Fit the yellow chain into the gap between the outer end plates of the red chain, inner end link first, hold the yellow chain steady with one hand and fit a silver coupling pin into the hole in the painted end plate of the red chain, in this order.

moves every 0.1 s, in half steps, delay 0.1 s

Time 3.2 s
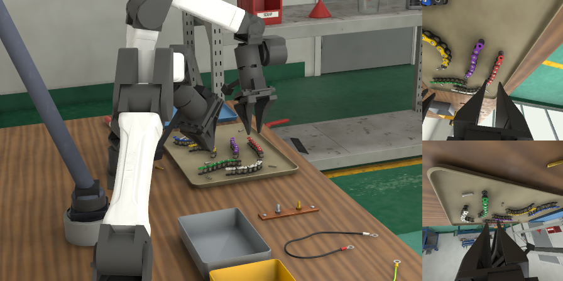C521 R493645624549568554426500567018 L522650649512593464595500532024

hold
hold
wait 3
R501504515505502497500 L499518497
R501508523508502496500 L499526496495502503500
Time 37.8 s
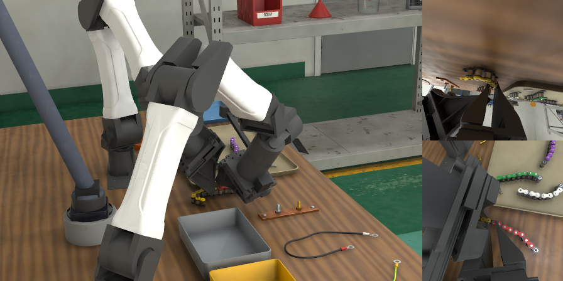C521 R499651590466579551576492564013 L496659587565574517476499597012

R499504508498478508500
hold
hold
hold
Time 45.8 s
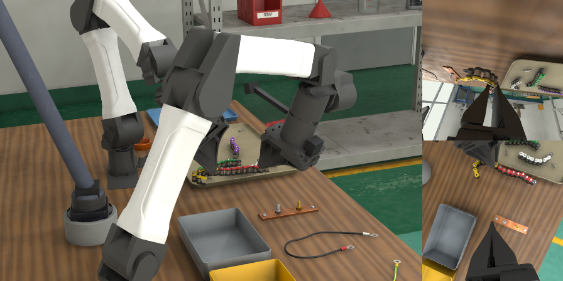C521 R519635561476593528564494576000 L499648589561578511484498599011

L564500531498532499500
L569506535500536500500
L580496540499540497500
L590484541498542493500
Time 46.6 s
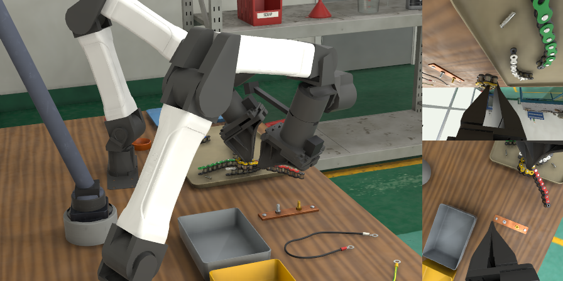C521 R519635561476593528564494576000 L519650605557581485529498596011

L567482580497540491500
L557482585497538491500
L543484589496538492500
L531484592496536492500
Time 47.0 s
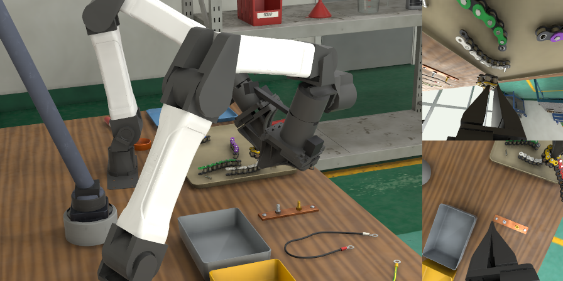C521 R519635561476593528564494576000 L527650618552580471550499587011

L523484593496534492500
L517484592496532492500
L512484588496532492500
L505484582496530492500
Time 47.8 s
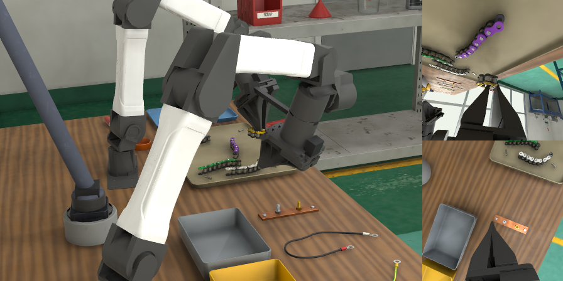C521 R519635561476593528564494576000 L526649647540579454576500565011

L490488549496516494500
L490488543496514494500
L490490539497512495500
L488492536499510496500
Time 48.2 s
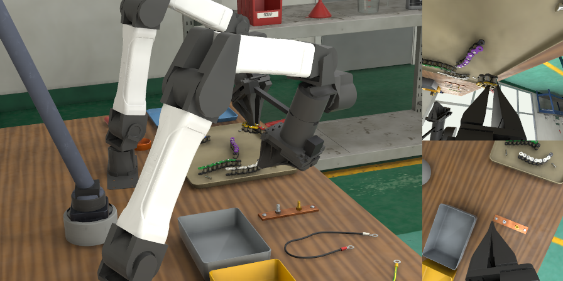C521 R519635561476593528564494576000 L523649656535579450582500558011

L490492530499508496500
L493492523499508496500
L496492518
L500494513499504497500
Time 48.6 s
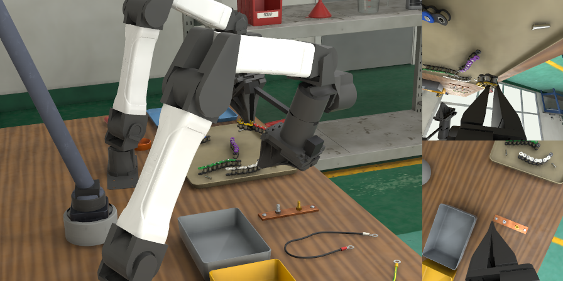C521 R519635561476593528564494576000 L520648660533579448584500554011

hold
R507486498502500494500
hold
hold
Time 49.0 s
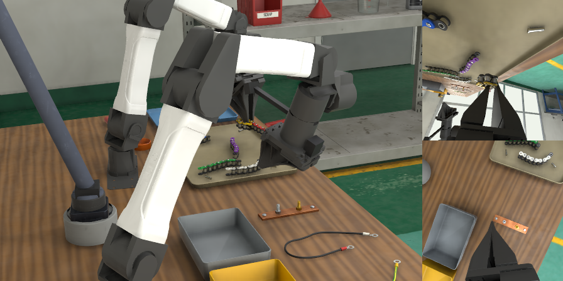C521 R519635561476593528564494576000 L520648661533579448585500553011

hold
hold
hold
L506496502497500497500
L508498502496502494500
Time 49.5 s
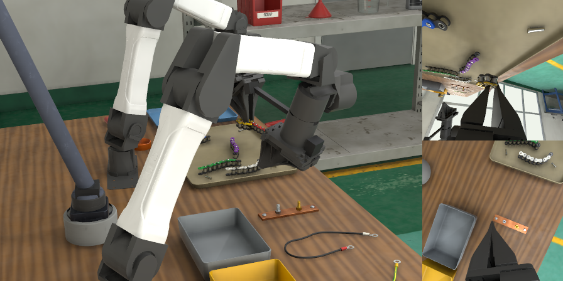C521 R519635561476593528564494576000 L520648661533579448585500553011

L507502504494506494500
L509506505494510494500
R505486497 L508510507492512493500
L506512508492512493500
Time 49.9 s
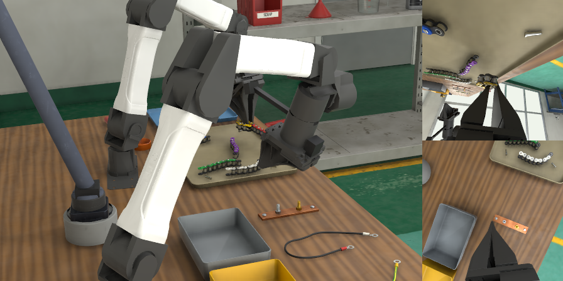C521 R519635561476593528564494576000 L520650662531578446587500550011

L506512508492512493500
L506514508492510493500
L506520502493508496500
L503526499493504496500
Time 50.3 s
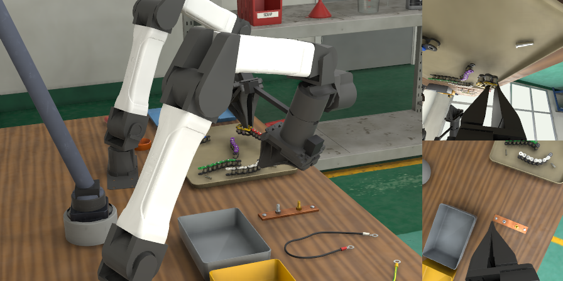C521 R519634561476593528564494576000 L520654664528576442590499543011

L503524497
L502520494
L501516492
hold
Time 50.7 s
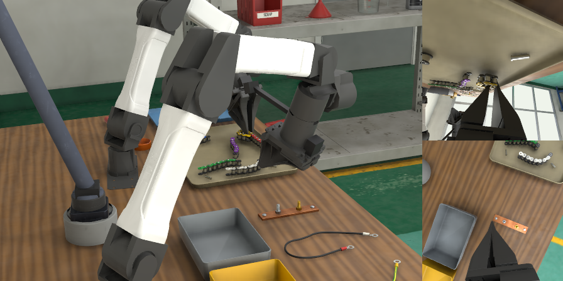C521 R519634561476593528564494576000 L520657665528576441591499541011

hold
L502502494
hold
hold
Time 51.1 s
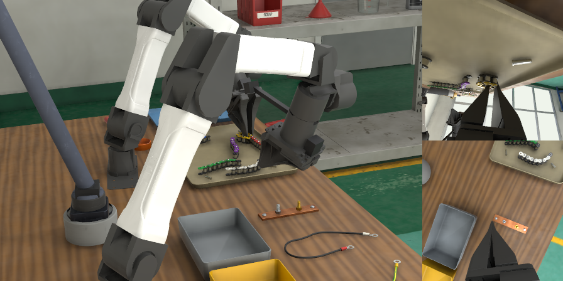C521 R519634561476593528564494576000 L520659665527576441591499541011

hold
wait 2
L504498495494498498510
L504496495495498496507
L503496497
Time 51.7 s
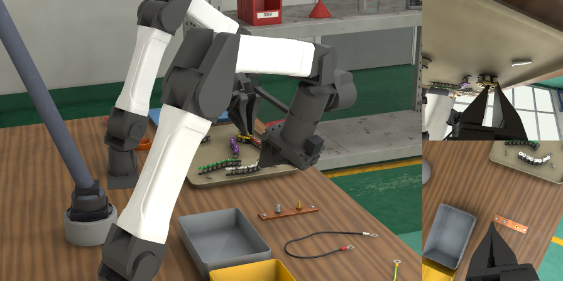C521 R519634561476593528564493576000 L519659665527576441591499541021

L503494499
L506482502499500496500
L510468503502500492500
L508454507506498494500
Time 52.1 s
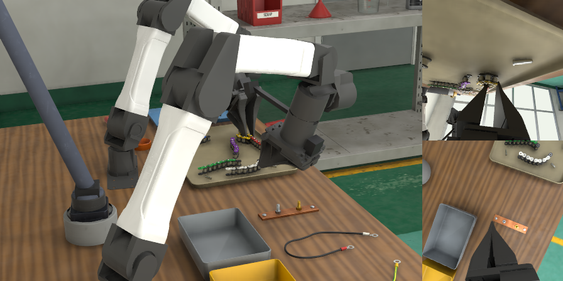C521 R519634561476593528564493576000 L520658664528575440591499541018

L503444511508496496500
L495432523512492502500
L487422536518488508500
L479412546525484514500
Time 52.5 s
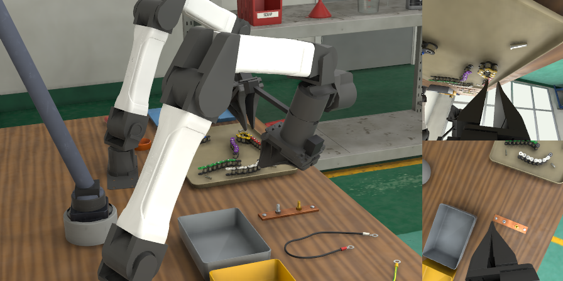C521 R519634561476593528564493576000 L520652666529577443590497543018

L476408549529482515500
L478418543527484515500
L481434534522486511500
L487458521
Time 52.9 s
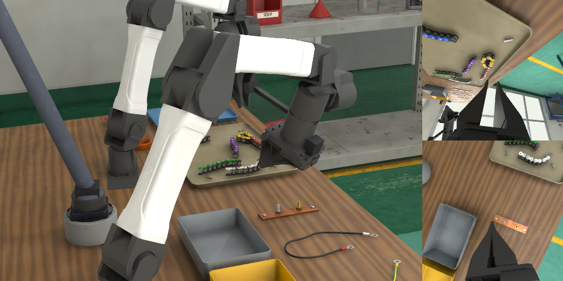C521 R519634561476593528564493576000 L517639673527586457587498550018

hold
hold
L498486506504498499500
hold
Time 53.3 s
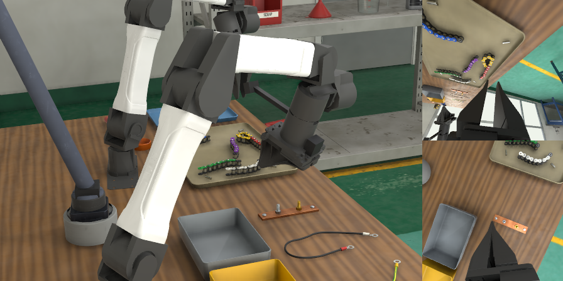C521 R519634561476593528564493576000 L515635675525589461585499552018

hold
hold
R505488497502500494540 L498488506504498499540
R505488497502500494540 L498488506504498499540
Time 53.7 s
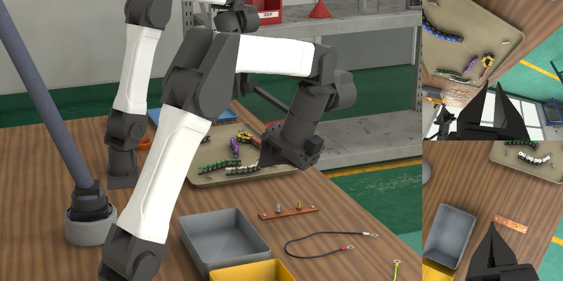C521 R519634561476593528564493576000 L515635675525589461585499552018

R505488497501500496540 L499488504503498499540
R505490497501500496540 L499488504503498499540
R505490497501500496526 L499488504503500499540
L499488504503500499540
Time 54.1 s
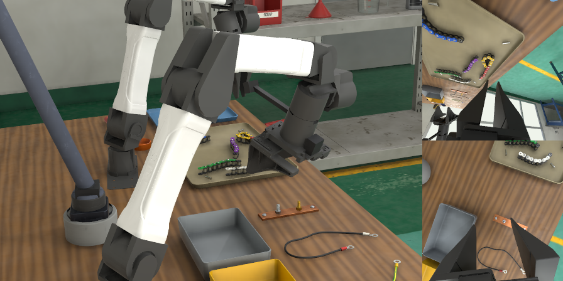C521 R519634561477593528564493576075 L515635675525589462585499553020

L499490504503500499540
L499490504503500499521
hold
hold
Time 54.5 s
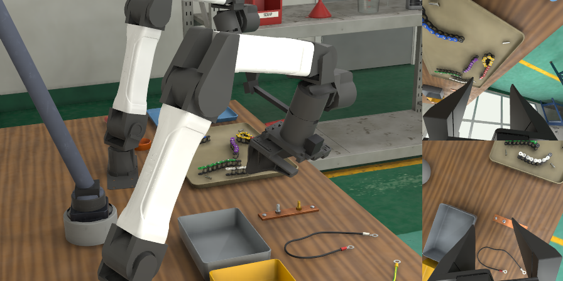C521 R519634561477593528564493576075 L515634675525589461585499553075

hold
hold
hold
hold
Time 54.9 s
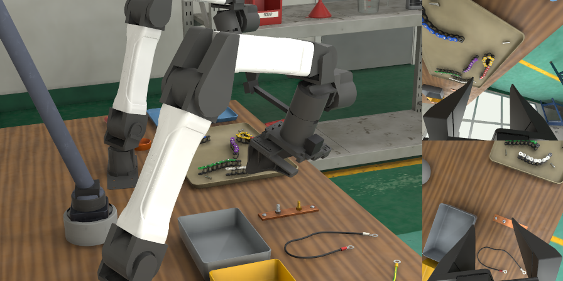C521 R519634561477593528564493576075 L515634675525589461585499553075

hold
hold
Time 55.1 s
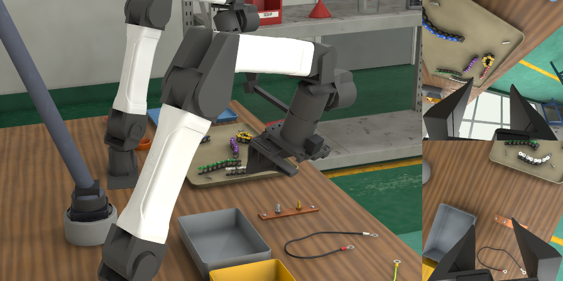C521 R519634561477593528564493576075 L515634675525589461585499553075

hold
hold
hold
hold
hold
hold
hold
hold
hold
hold
hold
hold
hold
hold
L499492504
done
